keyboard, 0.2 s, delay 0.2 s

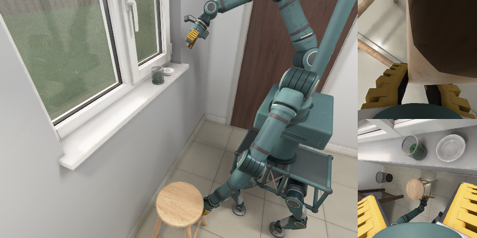R 46 267 1027, -56 76 -32, 8 44 90, 87. L 125 1103 629, -52 85 6, -3 -9 100, 22. Camera 1336, 0 58 82, 100 0 0

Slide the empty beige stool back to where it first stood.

L> z15
